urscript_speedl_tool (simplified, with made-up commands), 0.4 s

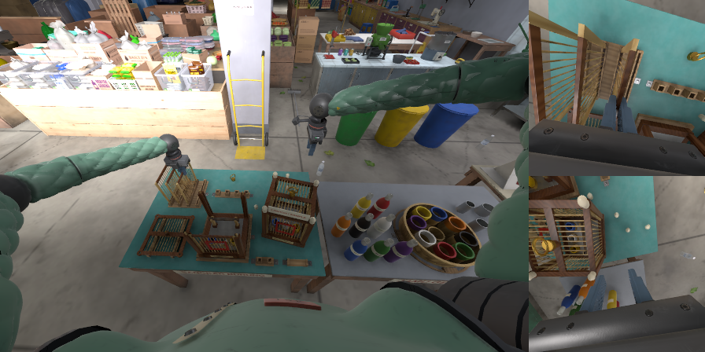R 209 529 616, 0 100 0, 3 0 100, 40. L -451 737 657, 0 100 0, 100 0 -4, 5. Base. Head -7 49. Camera 1679, 0 76 65, 100 0 0

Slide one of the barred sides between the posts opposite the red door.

right: speedl(in_tool([0.001, 0.000, 0.000, 0.00, 0.00, 0.00]), a=5)
right: rq_move(161)
left: speedl(in_tool([-0.003, 0.005, -0.144, 0.00, 0.00, 0.04]), a=5)
left: rq_move(255)
set_base([0.000, 0.000, 0.000])
set_head([0.00, 0.00])
